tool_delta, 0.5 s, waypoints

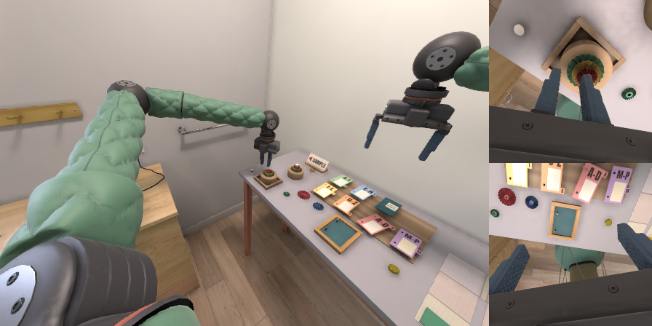R 409 211 397, 0 100 0, 82 0 -57, 110. L 101 430 673, 0 100 0, 85 0 -52, 25. Camera 524, 0 54 84, 100 0 0

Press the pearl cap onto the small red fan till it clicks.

R500499500 L524415531499500506500
